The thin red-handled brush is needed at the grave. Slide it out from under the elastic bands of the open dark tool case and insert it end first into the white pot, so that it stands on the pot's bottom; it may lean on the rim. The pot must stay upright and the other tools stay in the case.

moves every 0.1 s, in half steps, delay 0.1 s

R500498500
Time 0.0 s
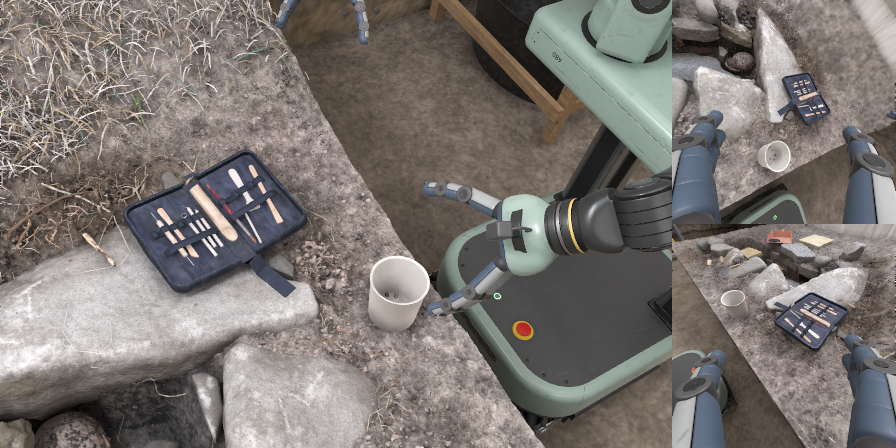C554 R508690493484556419401495516126t500425646i512574647m488574647e541654532 L544668364429566523491459591126t500575645i512426647m488426647e608632364

hold
L500498500
hold
L500498498
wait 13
R499500498t500501500i500499500m500499500 L498500501t500499500i500501500m500501500
R492502490503498503500t500512500i500488500m500488500 L489506510500498498500t500488500i500512500m500512500
R484508480509494504500 L478516522499496496500i500512500m500512500
R473514465515492508500t500511499i500489499m500489499 L464530537500494492500t500489500i500511500m500511500
R466520455520488511500t500507499i500490499m500490499 L453540549501492488500t500493499i500511499m500511499
R459524447523488514500t500506500i500489500m500489500 L446548555499490485500t500494500i500511500m500511500
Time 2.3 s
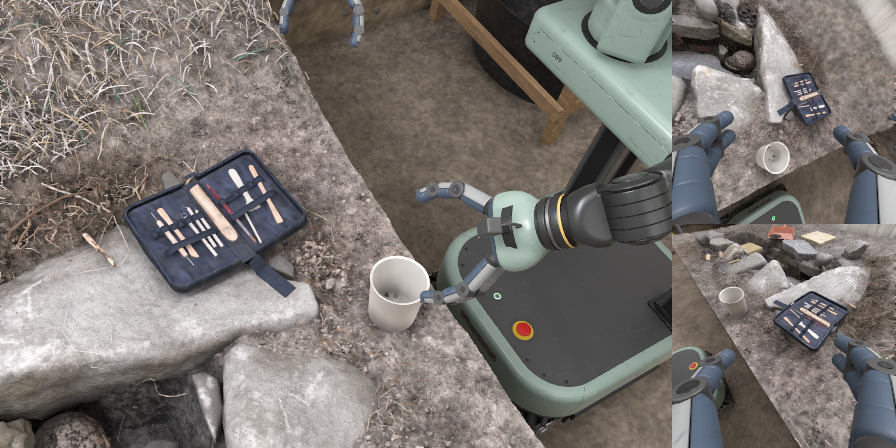C554 R506692489485559421401492513105t500438646i512560647m488560647e538654527 L541671368430568522489459591106t500562646i512439647m488439647e604634368

R456526444523486514500t500506500i500488500m500488500 L441550558499488485500t500494500i500511500m500511500
R456528444525486514500t500506500i500488498m500488498 L440552560499488485500t500494500i500512499m500512499
R456528444525486514500t500507500i500488494m500488494 L440554560499488485500t500493500i500512495m500512495
R456530444525486514500t500508500i500487489m500487489 L440554560499490485500t500492500i500512490m500512490
R456530444523486514500t500509500i500487486m500487486 L441556558499490487500t500491500i500513486m500513486
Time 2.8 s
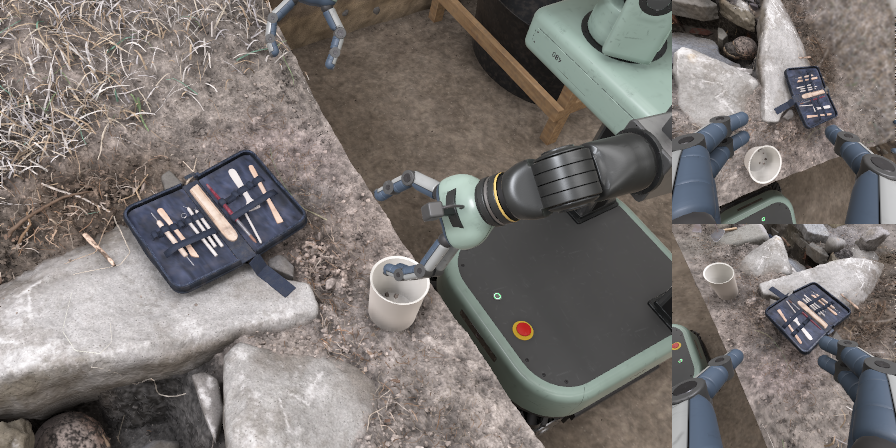C554 R498698479486570430402482502077t500448646i512541643m488541643e529653514 L530682379436575517478461589077t500553646i512458644m488458644e591638379

R456530444523486514500t500509496i500489490m500489490 L443556558499490487500t500491497i500511489m500511489
R458532445523486514500t500509492i500490494m500490494 L443558556499488485500t500491492i500511493m500511493
R458532445525486514500t500509488i500491498m500491498 L445560557499488485500t500491489i500503497m500503497
R460534445525486514500t500512487i500487499m500487499 L443560556499488485500t500488487i500505499m500505499
R460534445525486514500t500510491i500495500m500495500 L446562555499490485500t500489491
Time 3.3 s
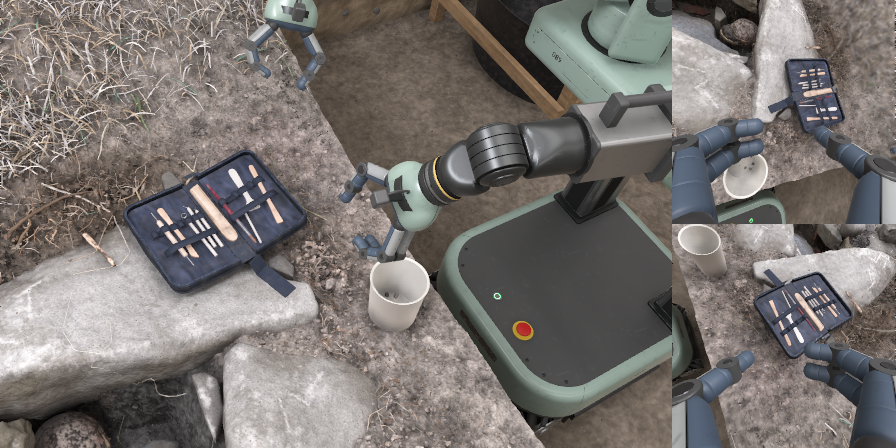C554 R489704469486579441404474489044t500463636i512524631m488524631e522654500 L519693390442581512468464588048t500538637i512473631m488473631e577645389

R460536445525486514500t500508495i500495500m500495500 L446564553499490485500t500491494
R459538447525486514500t500506499i500497500m500497500 L449566551499490485500t500495499i500500501m500500501
R459538447525486514500t500506500 L449568551499488485500t500502503i500504499m500504499
R461540448525486514500t500508500 L451570550499488485500t500498500i500501500m500501500
R463540450525486516500i500499500m500499500 L452572548499488485500i500500499m500500499
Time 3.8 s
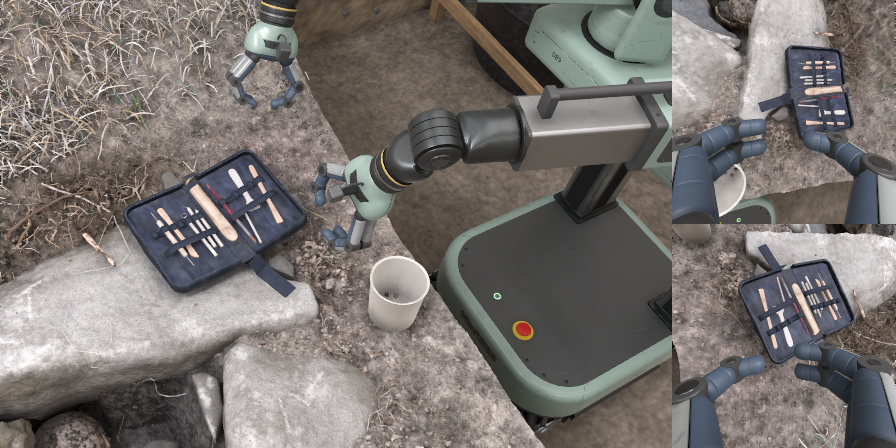C554 R481712459483587453408469475025t500475629i512517630m488517630e516657486 L509706400450586507458469585035t500529631i512477630m488477630e563653399

R463544450523484516500t500505500 L454574547499490487500i500498500m500498500
R464546452523484514500t500504500 L456576545499490487500
R466550453523486514500t500502499i500497499m500497499 L457578541499490487500
R467550455525486514500t500502500i500499500m500499500 L460582540499490485500
R469552456525486514500t500503499i500497499m500497499 L463584536499488485500
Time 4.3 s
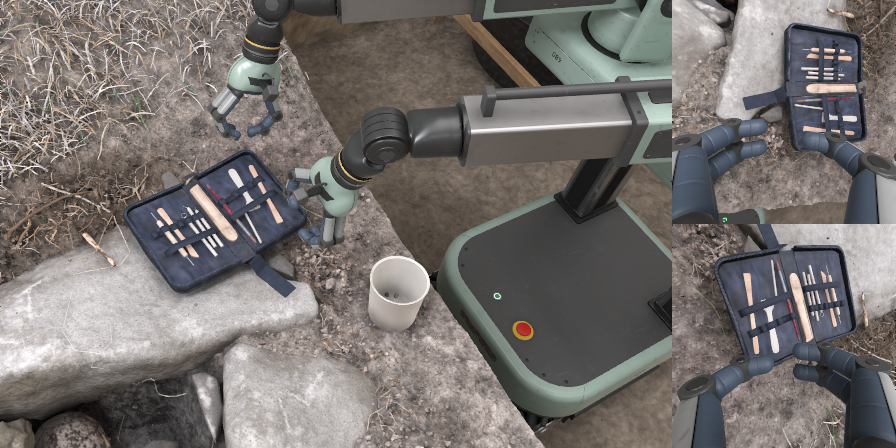C554 R474721450479591466415466461016t500482629i512515630m488515630e511663472 L500721408458591503449473582033t500526629i512475630m488475630e550664408

R470554460525486514500t500501501i500501501m500501501 L467584535499488485500
R475552465521488513500 L473576528499490487500
R482544473518490510500 L478566522500492490500
R488534481514492510500i500501500m500501500 L486550515500494492500
R493524486511494507500 L491536510
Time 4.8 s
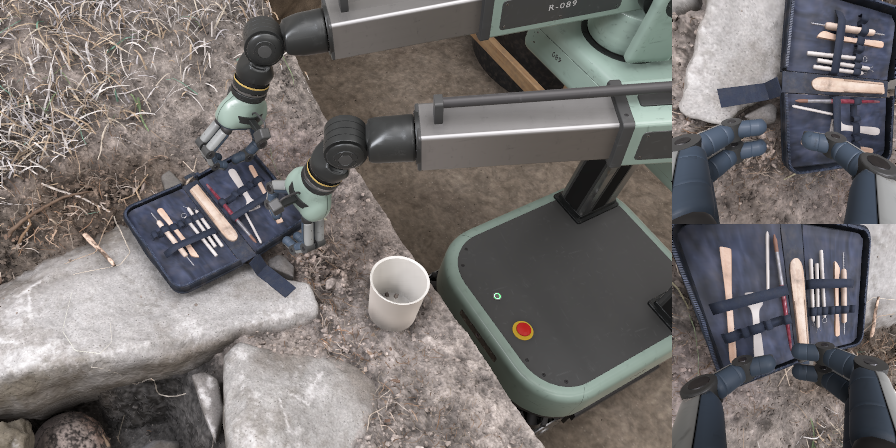C554 R468732444474594477421466449015t500483630i512515631m488515631e509670462 L494736414466594500442478578033t500526629i512475630m488475630e539675414

R496514493 L495520505
hold
L500502500
hold
hold
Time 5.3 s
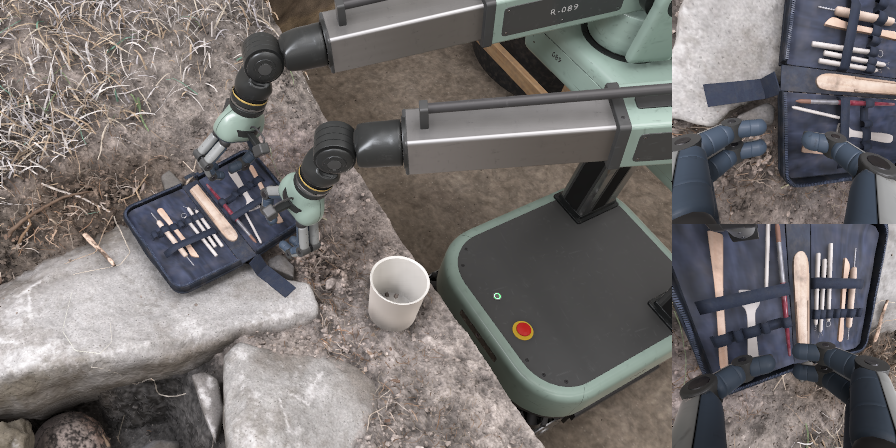C554 R467734443472594480423466446016t500483630i512516631m488516631e509672460 L494740415467595500441479578033t500526629i512475630m488475630e538677415

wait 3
R502496499 L500496498
hold
hold
R500500498500500498500 L500506502t500495500i500505500m500505500
R498502500503500497500 L499516506
R498506500 L499526506
R496508499503500497500 L499530504t500497500i500505500m500505500
R498508500503500497500 L500526502i500504500m500504500
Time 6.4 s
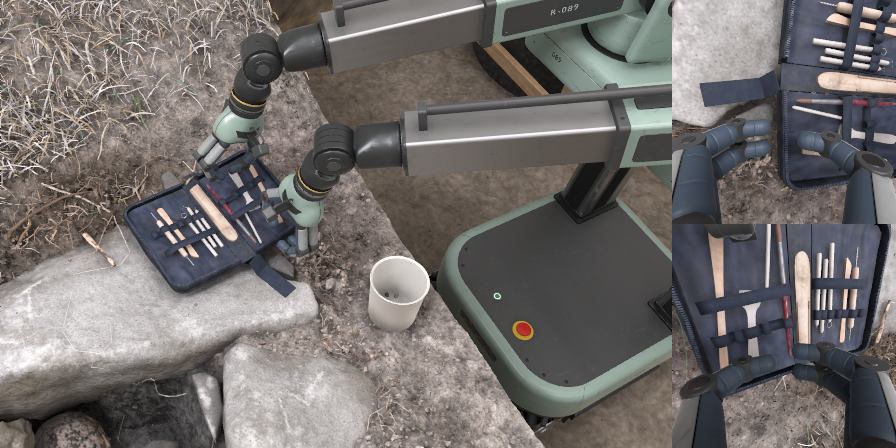C554 R467735443473594481423467446016t500483630i512516631m488516631e508672459 L493743416467595500441479578024t500521629i512480630m488480630e538680415

R498508500503500495500 L500520500t500498500i500504500m500504500
R498508500503500495500 L500512500t500497500i500504500m500504500
R498508500503500495500 Lt500496500i500504500m500504500
R498508500503500495500 Lt500496500i500504500m500504500
R498508500 Lt500496500i500504501m500504501
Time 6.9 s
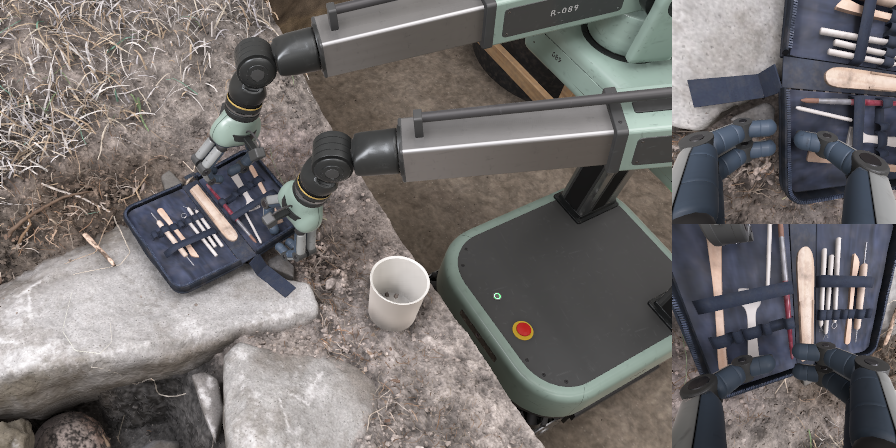C554 R467737443476596483422471445016t500483630i512516631m488516631e505674458 L493746416467595500441479578014t500517630i512486630m488486630e537682415

R498508500503500497500 Lt500496500i500504501m500504501
R499508498503500497500 Lt500496500i500505500m500505500
R497508497505500495500 Lt500496500i500505500m500505500
R496506499 Lt500496500i500506500m500506500
R498506500503500497500 Lt500496500i500502500
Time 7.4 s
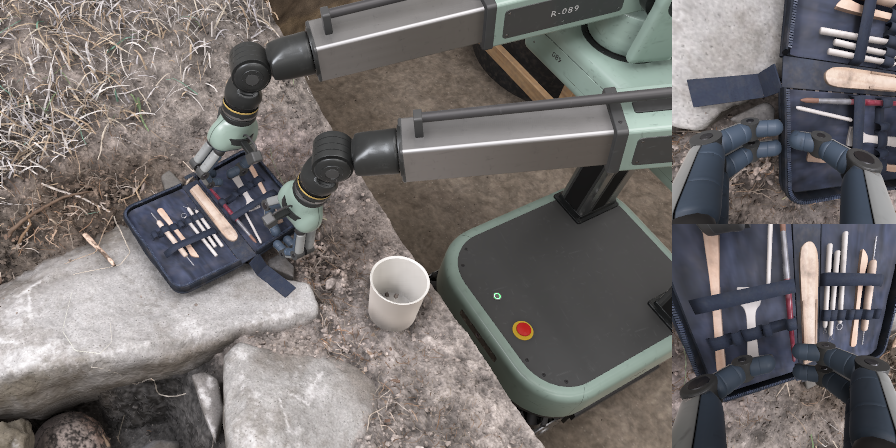C554 R466739443479597485421474444016t500483630i512516631m488516631e503675457 L493746416467594500441479578003t500512630i512492631m488492631e537682415

R498504500503500497500 Lt500498498i500503498m500503498
Lt500495496i500505496m500505496
Lt500492494i500507495m500507494
L504500501500504500500
L508498502500508500500t500494497i500506497m500506497
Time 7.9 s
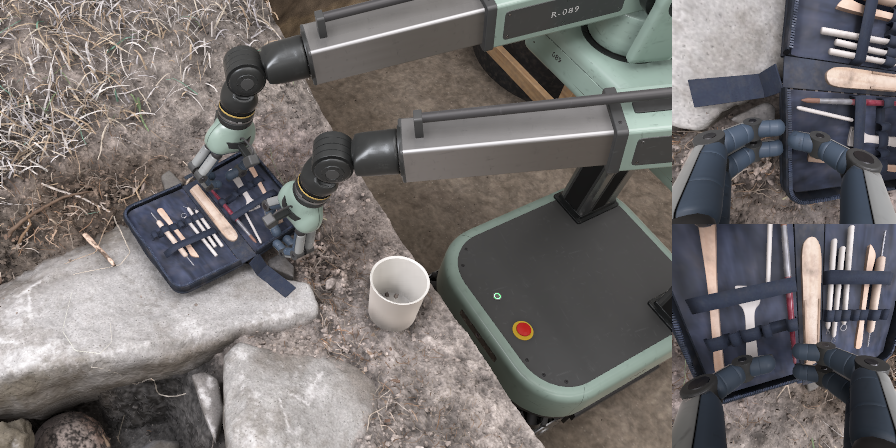C554 R466740443481597487421477444016t500483630i512516631m488516631e502675456 L493746416467595500440479578001t500512629i512493631m488493631e537682415

L510498502500512500500t500493497m500507497
L512498501500512500500t500492496i500507496m500507496
L508498500500510500500t500493496
Li500506496m500506496
Lt500494497i500506497
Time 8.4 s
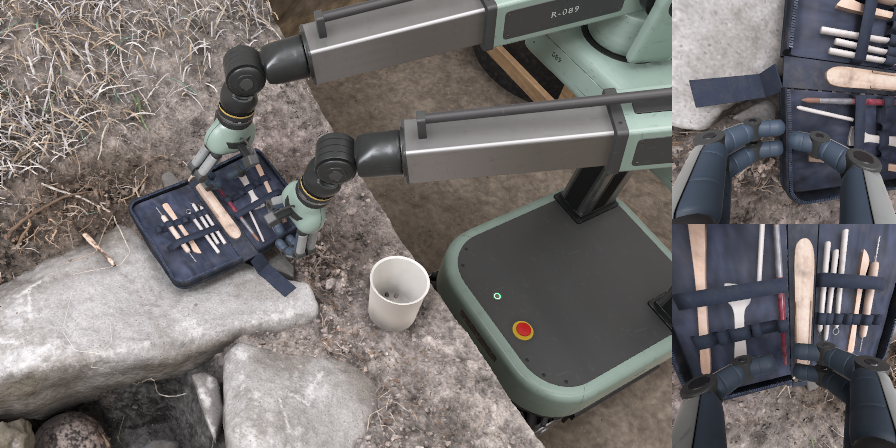C554 R466740443481597487421477444016t500483630i512516631m488516631e502675456 L495746416468595502446480581001t500511629i512493631m488493631e539682415

hold
hold
R500500500
R498506500
R498510500500500498500
R496512499
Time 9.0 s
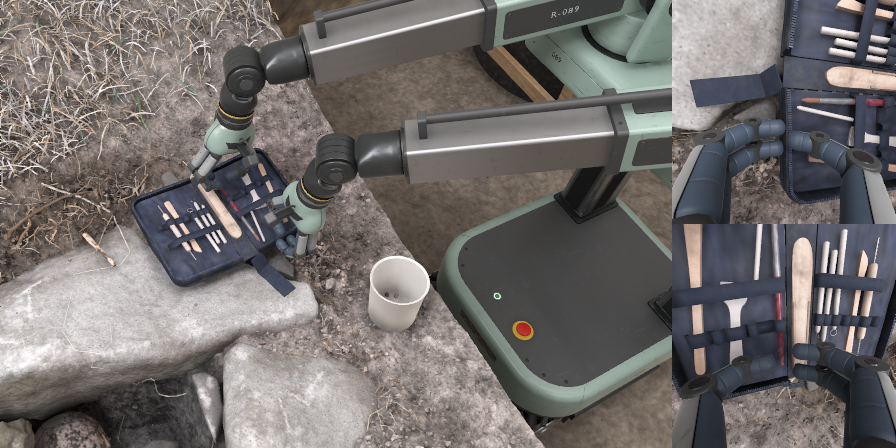C554 R466741443481597487421477444016t500483630i512516631m488516631e501676456 L495746416468595502446480582001t500511629i512493631m488493631e539682415

R497512497
R497514497502500499500
R499514498
R500514500502502499500
R500512500
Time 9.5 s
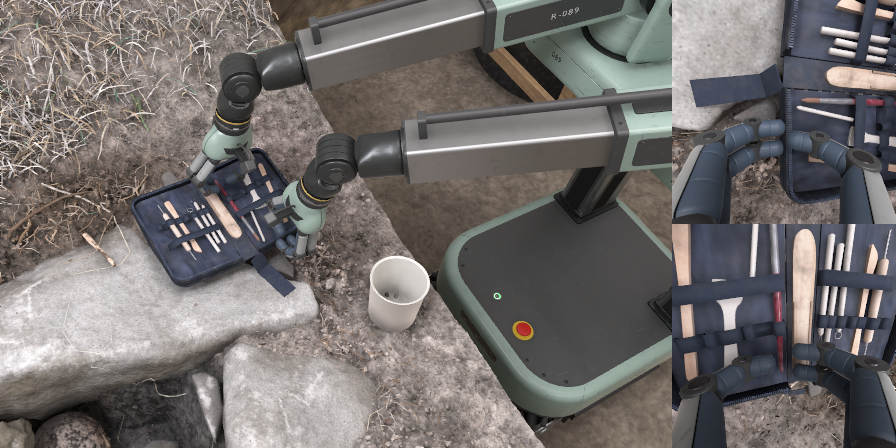C554 R465744442482598488420478444016t500483630i512516631m488516631e500678455 L495746416468595502446480582001t500511629i512493631m488493631e539682415

R500508500
R500506500
R500506500
hold
R502506500
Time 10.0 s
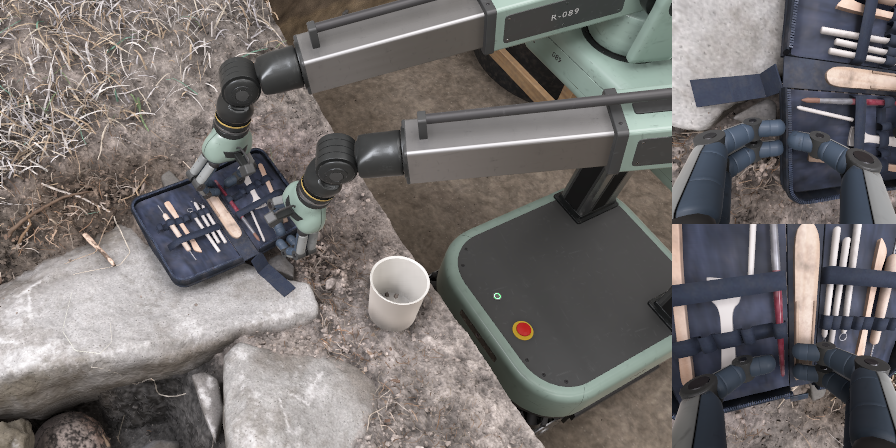C554 R465745442482598488420479444015t500483629i512516631m488516631e500680455 L495746416468595502446480582001t500511629i512493631m488493631e539682415

R500498500
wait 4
Rt500499500
Rt500505500i500495500m500495500
R502500499
R502502499i500495500m500495500
Rt500504500i500495500m500495500
Ri500495500m500495500
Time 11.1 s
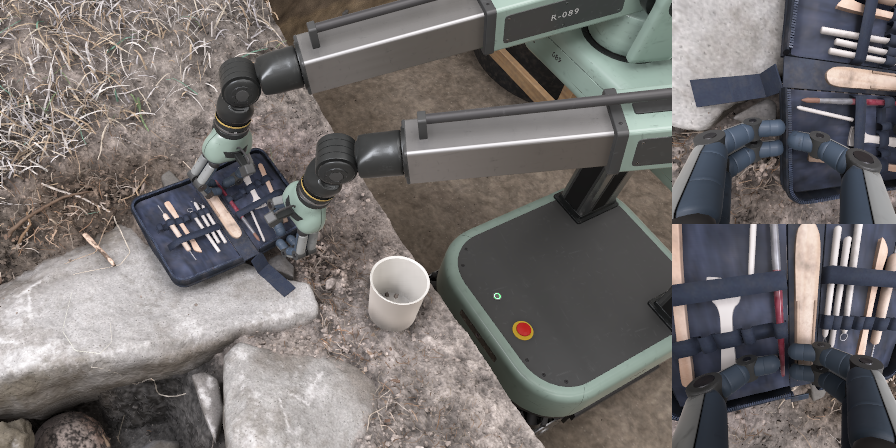C554 R465745443482598488420479444006t500488629i512511631m488511631e500680455 L495746416468595502446480582001t500511629i512493631m488493631e539682415

R500500500t500503500i500495500m500495500
Rt500504500i500495500m500495500
Rt500504500
Rt500501499i500498499m500499499
Rt500503497i500497497m500497497
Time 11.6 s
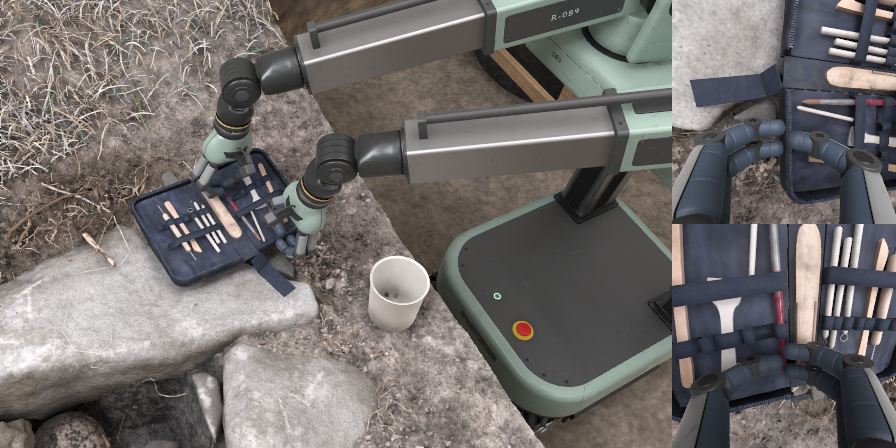C554 R465745442482598488420479444000t500491630i512507632m488507632e500680455 L495746416468595502446480582001t500511629i512493631m488493631e539682415

Rt500504496i500496496m500496496
R500496500502500500500i500496497m500496497
R500486500507500504500
R498480501513500507500m500497498
R495476505514500511500
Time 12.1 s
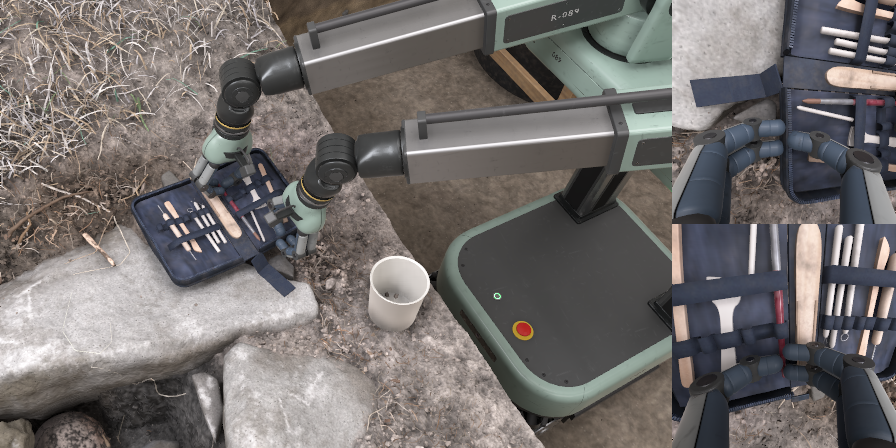C554 R465745443482598490420479444000t500490629i512507631m488507630e500679454 L495746416468595502446480582001t500511629i512493631m488493631e539682415

R491478512514500511500
R484482523510500509500
R475488535
R468490548505500503500
R462490557505500505500
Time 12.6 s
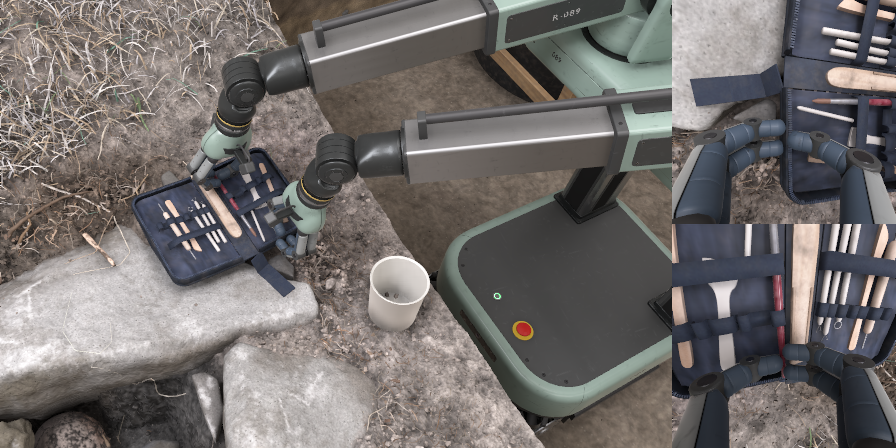C554 R462742447476597497421479442000t500490629i512507631m488507630e500677455 L495746416468595502446480582001t500511629i512493631m488493631e539682415

R458488562504500507500
R456486564504498511500
R456484564503498513500
R458482564502498517500
R458480562502498519500
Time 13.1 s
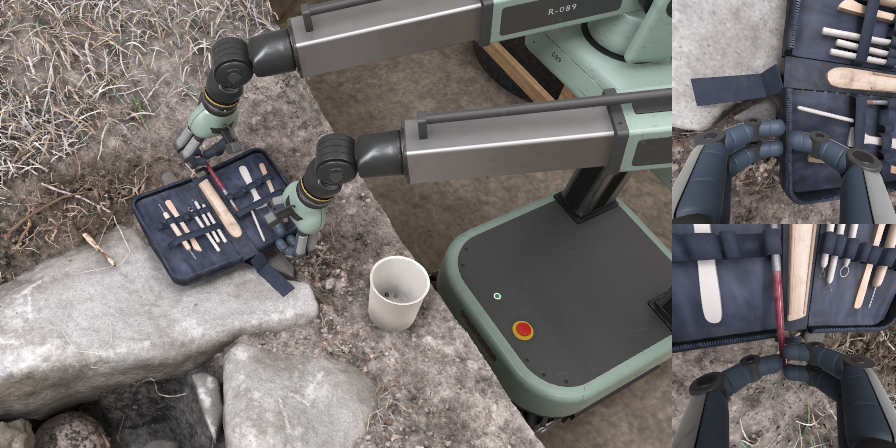C554 R454740458471596499423476441000t500490629i512507631m488507630e496676464 L495746416468595502446480582001t500511629i512493631m488493631e539682415

R463474559502498519500
R470460548502496517500
R479446536505498515500 L498498500500496500500
R490436518507498514500 L496498499500490500500
R497432503509500513500 L492498500500482500500
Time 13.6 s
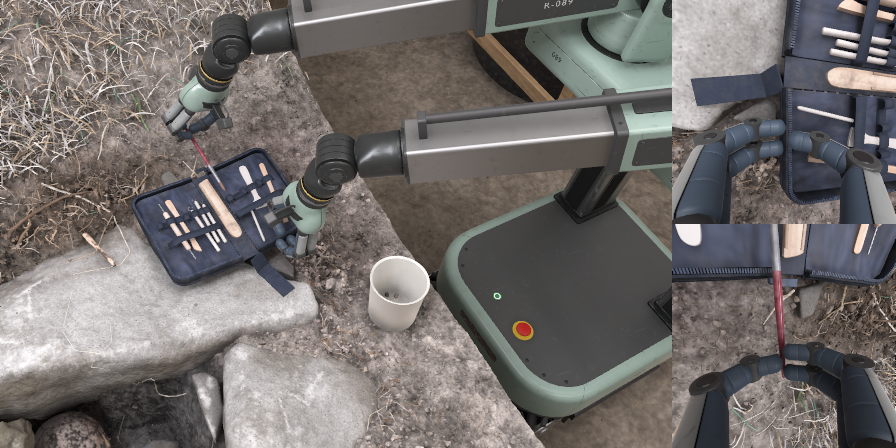C554 R447733468460592500427468439000t500490629i512507631m488507630e497672471 L495746416468595502445480581001t500511629i512493631m488493631e539682415

R504436493511500513500 L490498500500480500500
R507448487512500511500 L492498500500480500500i500506496m500507495
L494498499t500493497m500508495
Lt500492496i500507495m500509494
R502492499
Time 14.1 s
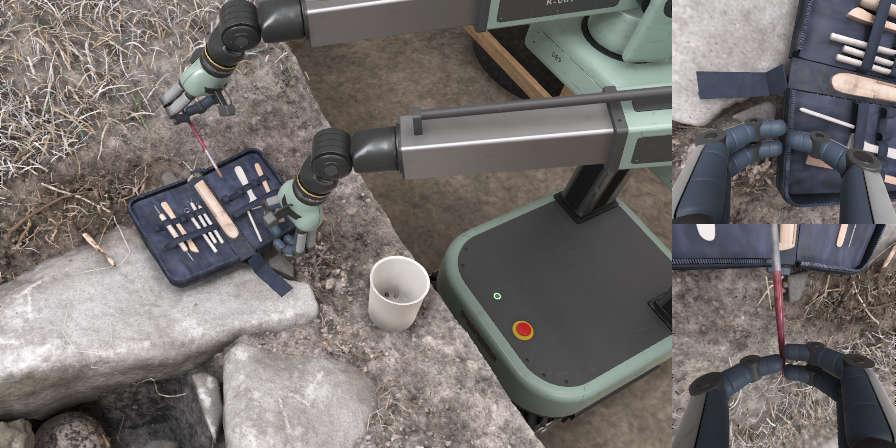C554 R448724468454589506429467437000t500490629i512507631m488507630e501666467 L493746416468595498437481575001t500511629i512494631m488493631e537682417

hold
Lm500510494
hold
R505492497502498500500 Lt500495498i500504498m500506497
R510478492503496503500 Lt500499500i500501500m500501500
R519464482507492504500 L500496500t500502500i500498500m500498500
R529452472511490507500 Lt500504500i500496500m500496500
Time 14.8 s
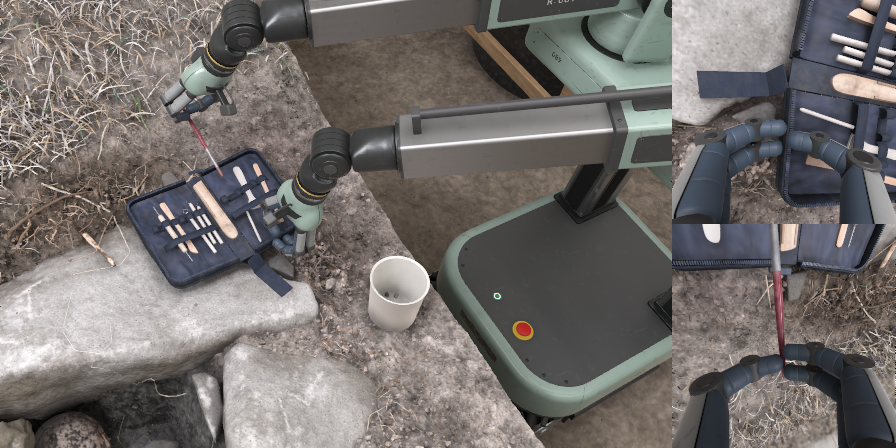C554 R448722467453588506430468436000t500490629i512507631m488507630e502664466 L493746416468595497436481575002t500512629i512494631m488492631e537682417

R540446462514488510500 L502486499t500509500i500487499m500489499
R552442453516486510500 L503466497t500517500i500483500m500482499
R565440442520484513500m500498500 L508438492500502502500t500511500i500485500m500486500
R576442430521480513500 L519408480500506502500
R587446420523478516500 L533390467500510502500
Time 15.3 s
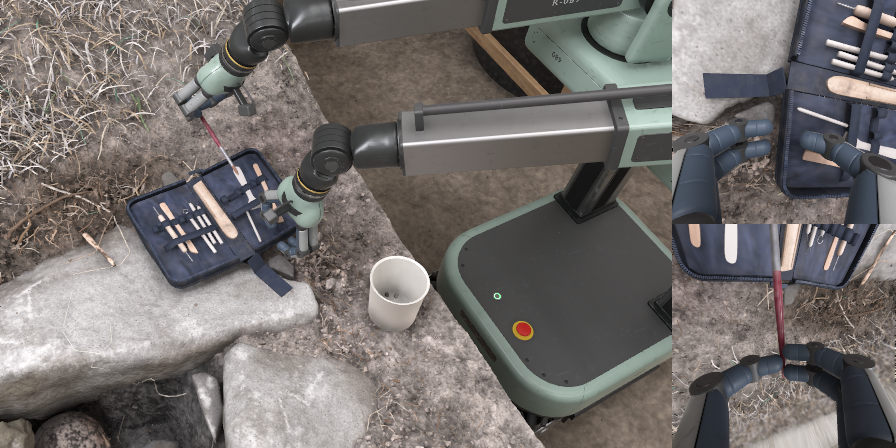C554 R457712459447584511438470427000t500490629i512507631m488507631e516657456 L494741415468595498437480575033t500527629i512477630m488476631e538676416

R592450415523478516500t500505497m500497499 L547384450498514501500t500500501
R597456412525478516500 L560390436496518501500t500499500
R599462411525478516500 L570402424496520501500
R600468409525478516500 L578412416495520503500
R602472409523478516500 L585424409496520501500
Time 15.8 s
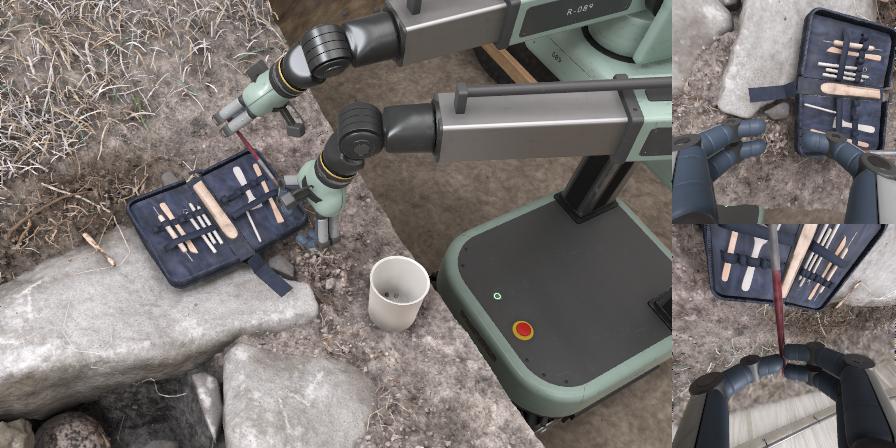C554 R475703443437576515453477415000t500490630i512507631m488507631e539655442 L503720405467594499445481581034t500526629i512475631m488475631e550659405

R602476409523478516500 L590434406495520503500
R602480409523478516500 L593444405496522501500
R602484407525478516500 L595452403496522501500
R602488407525476516500 L597458402496522501500
R602492407525476516500 L598462400495520503500
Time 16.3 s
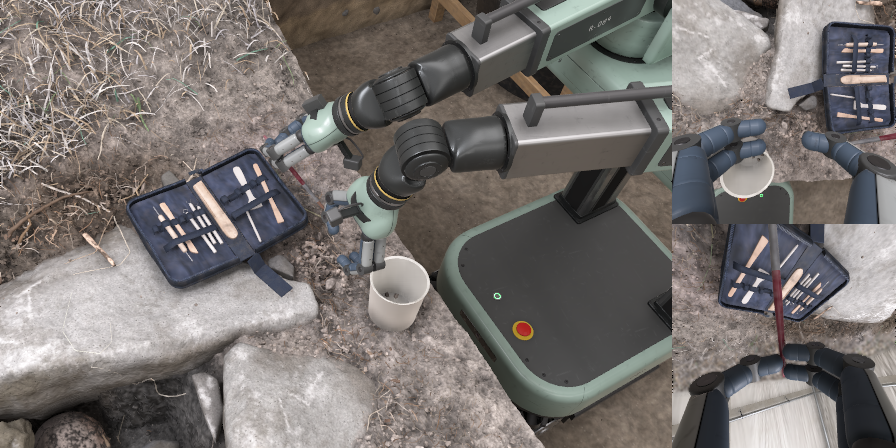C554 R494699425427566516468488406000t500490630i512507631m488507631e561656428 L521708387465594501457483589034t500526629i512475631m488475631e568650389

R602496407523476516500 L600468400495520503500
R602498407523478516500 L600472400495520503500
R602502409523478516500 L602476401496520501500
R602506409525478516500 L602480399496520501500
R602512409525478516500 L604484401496520501500
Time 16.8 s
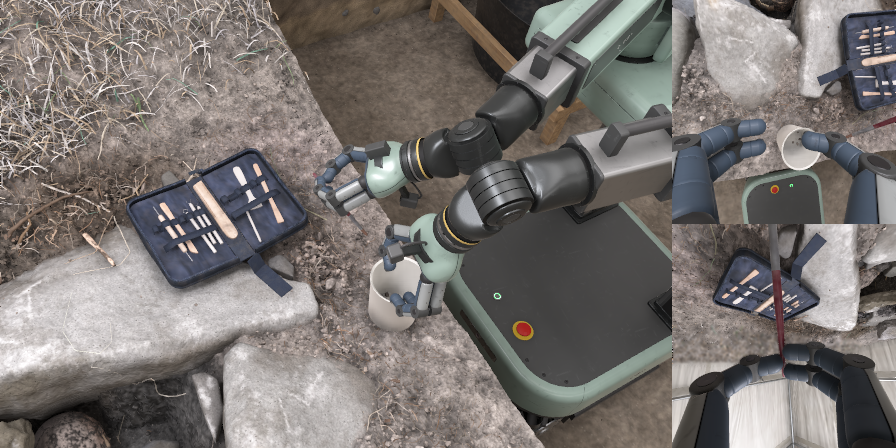C554 R513698407418555514483501401000t500490630i512507631m488507631e581661416 L540703367464593504470485594034t500526629i512475631m488475631e587646373

R595514414523478516500 L604486401496520501500
R584516423519480515500 L606488402494522501500
R568514440516484512500 L598492408496520501500
R549512456512488509500m500496498 L584494423496516501500
R532510471 L562496445498512501500
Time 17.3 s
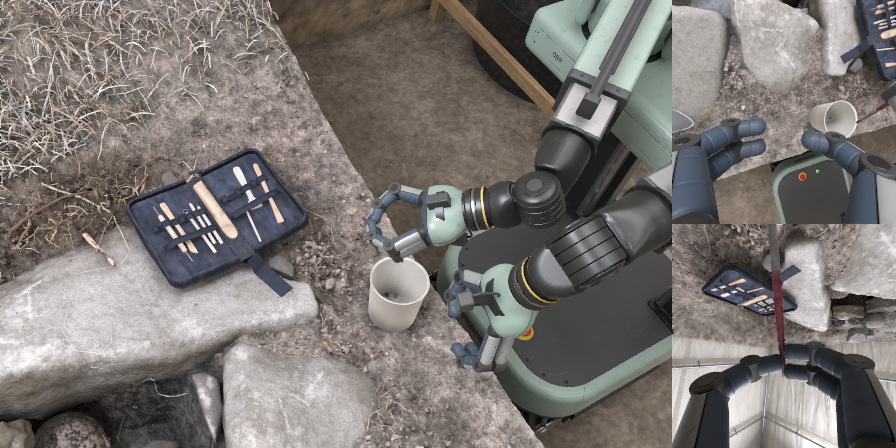C554 R529701392411545510496513401000t500490630i512507631m488507631e596668407 L559701349463593506483487598034t500526629i512475631m488475631e604644358

R518506484 L537498468
R508502492502498500500
hold
hold
L500498500498500500500
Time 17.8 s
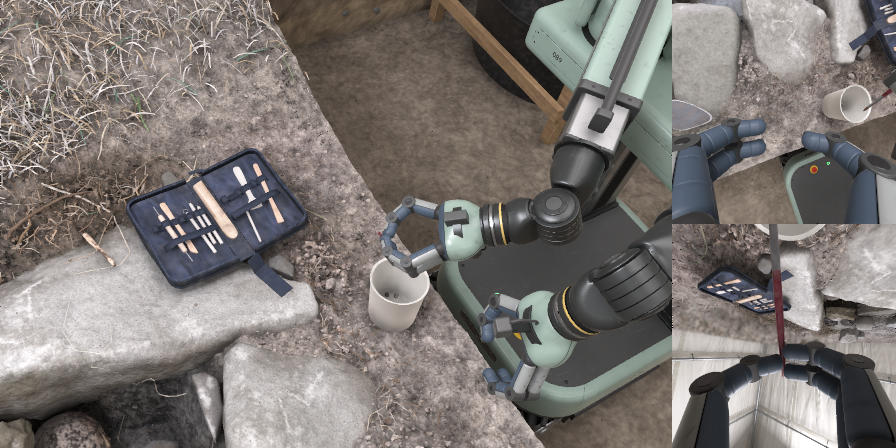C554 R533702389410543509498516401000t500490630i512507631m488506631e598669405 L565701343463593507487488598034t500526629i512475631m488475631e607644355

L500498500
L500498500
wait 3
R498500501
hold
hold
R500526500
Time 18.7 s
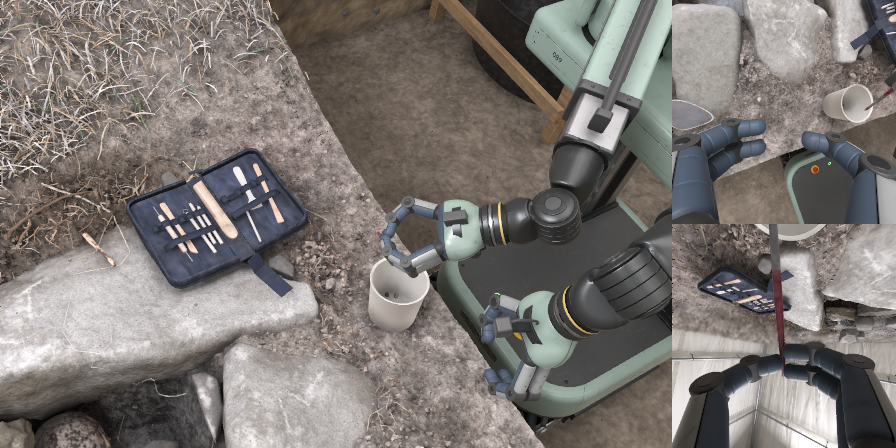C554 R532702389410543509498516401000t500490630i512507631m488506631e598669405 L565701343463593506487489599034t500526629i512475631m488475631e608644355

R502556499
R503590495
R504608493
R502608492
R502596492
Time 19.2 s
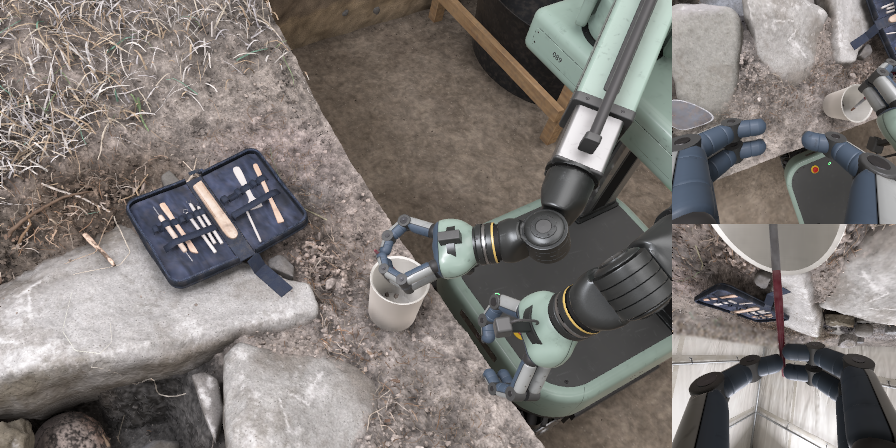C554 R533717388410543509498516401000t500490630i512507631m488506631e598682404 L565701343463593506487489599034t500526629i512475631m488475631e608644355

R501574494498500500500
R501554496
R500534498
R500522498500500500500
hold
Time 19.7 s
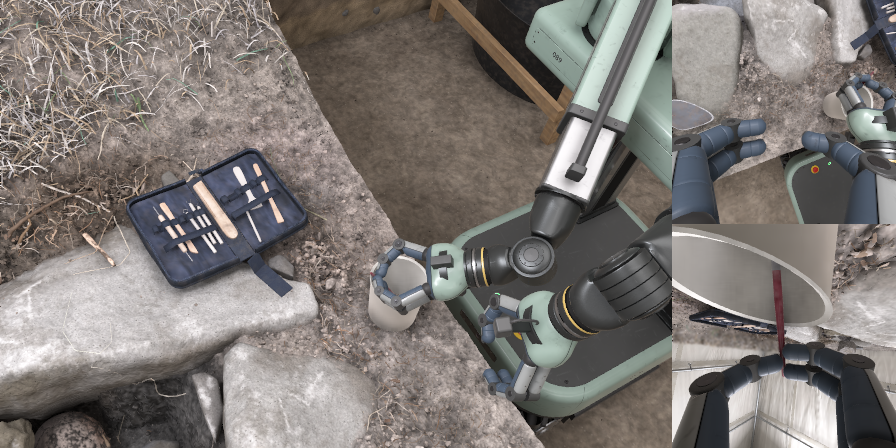C554 R533728387410543509498516401000t500490630i512507631m488506631e598691402 L565701343463593506487489599034t500526629i512475631m488475631e608644355

hold
hold
hold
R502500500t500504497i500497499m500497498
R502498500t500501499i500499500m500499499
R504498501t500499500i500501500m500501500
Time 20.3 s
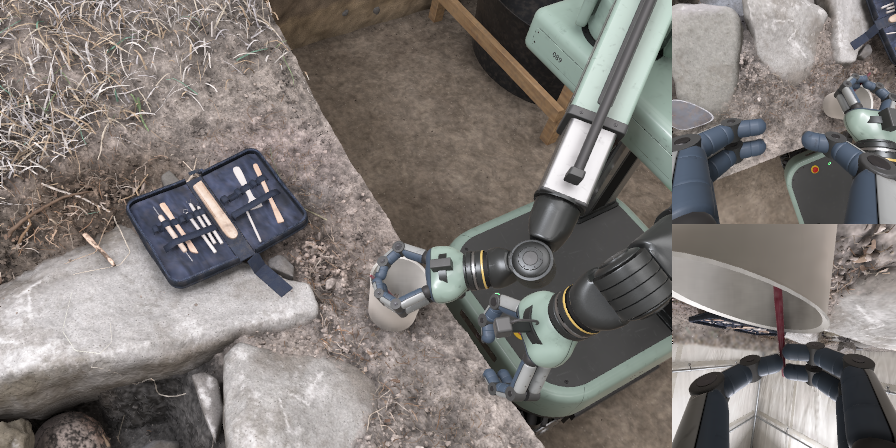C554 R533729387410543509498516401000t500490629i512507631m488506631e598692402 L565701343463593506487489599034t500526629i512475631m488475631e608644355

R506494499t500496500i500503500m500504500
R516488500t500494500i500506499m500506500
R528476505t500486501i500515500m500516500
R541452518t500489501m500513500
R550428532
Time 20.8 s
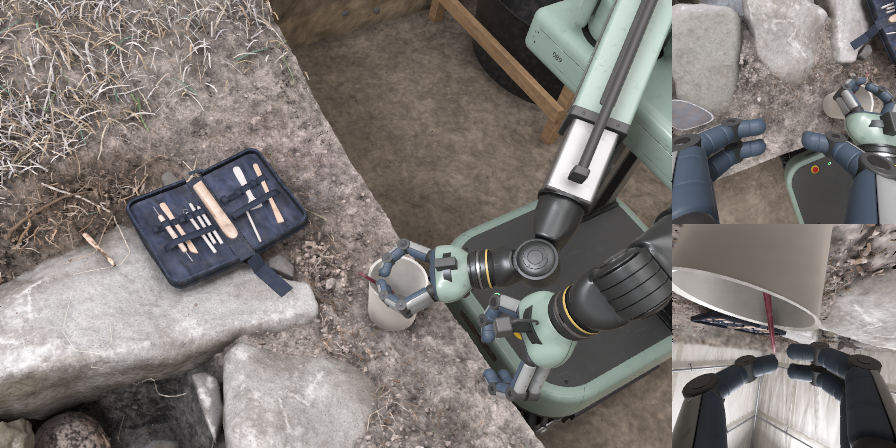C554 R536727387410543509498516401018t500481630i512516631m488516631e601689403 L565701343463593506487489599034t500526629i512475631m488475631e608644355

R546408550
R535402562t500499500
R521410560t500500499
R510428552 L498500501
R504452534
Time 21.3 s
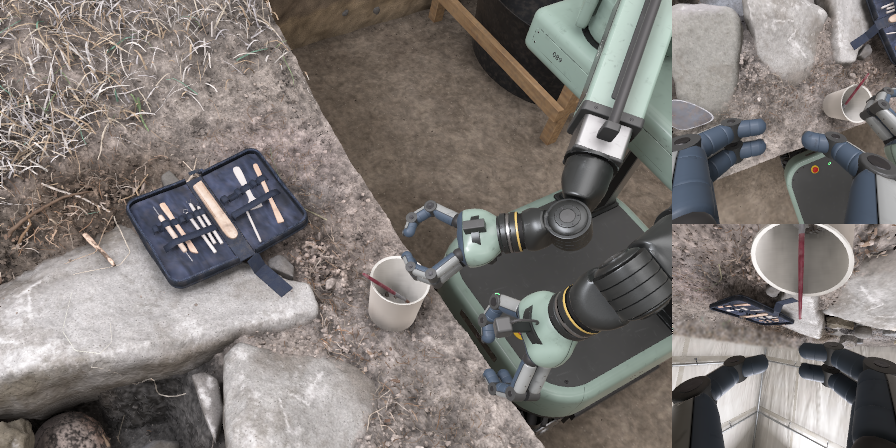C554 R543712396410543509498516401029t500476630i512523631m488522631e607677412 L565700343463593506487489599034t500526629i512475631m488475631e607644355

hold
L500498500
hold
hold
hold
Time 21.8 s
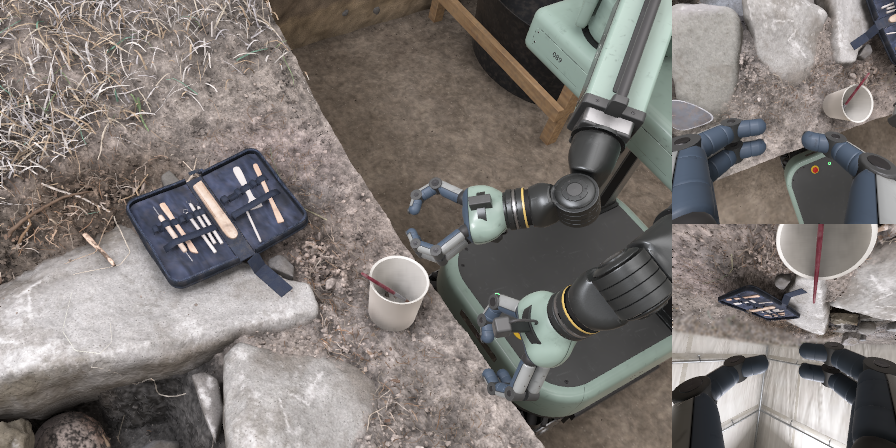C554 R543706400410543509498516401029t500476629i512523631m488522631e608672416 L565701343463593506487489599034t500526629i512475631m488475631e607644355

hold
hold
hold
hold
hold
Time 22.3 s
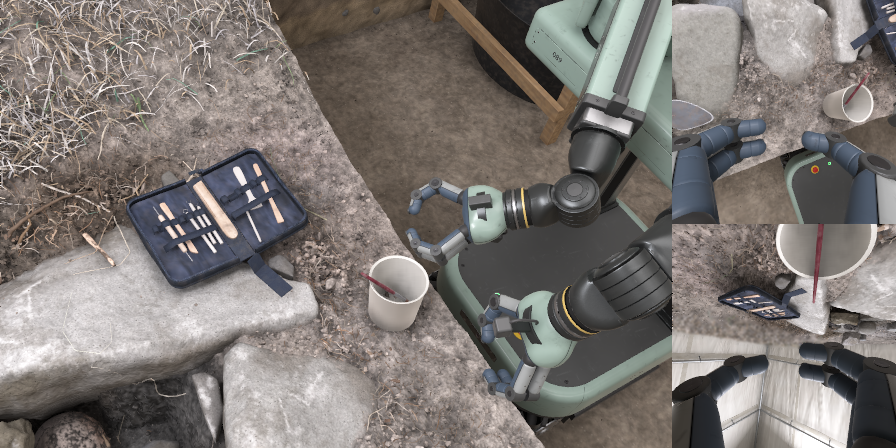C554 R543706400410543509498516401029t500476629i512523631m488522631e608672416 L565701343463593506487489599034t500526629i512475631m488475631e607644355

hold
hold
hold
hold
hold
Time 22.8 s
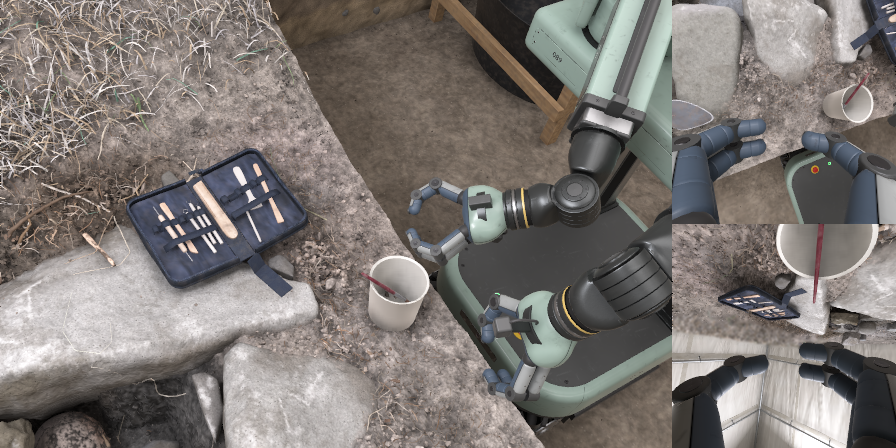C554 R543706400410543509498516401029t500476629i512523631m488522631e608672416 L565701343463593506487489599034t500526629i512475631m488475631e607644355

hold
hold
hold
hold
hold
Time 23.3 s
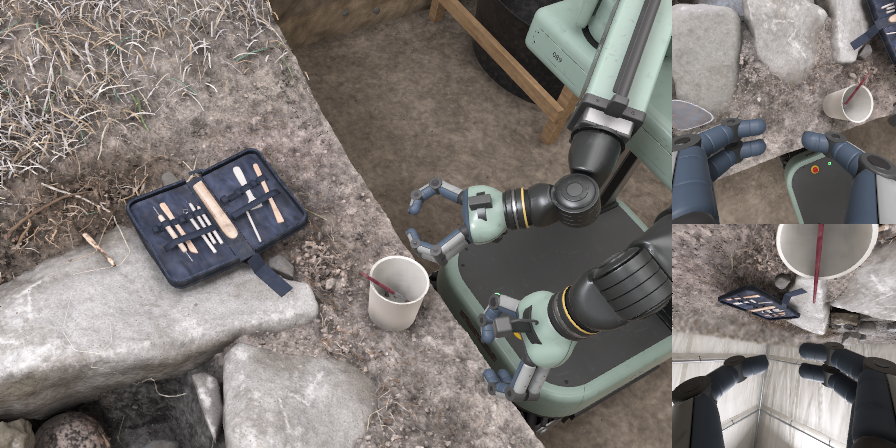C554 R543706400410543509498516401029t500476629i512523631m488522631e608672416 L565701343463593506487489599034t500526629i512475631m488475631e607644355

hold
hold
hold
hold
hold
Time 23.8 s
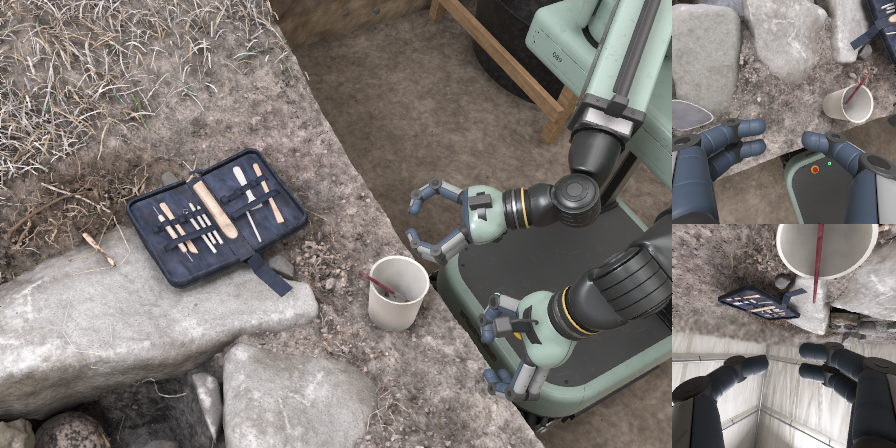C554 R543706400410543509498516401029t500476629i512523631m488522631e608672416 L565701343463593506487489599034t500526629i512475631m488475631e607644355

done
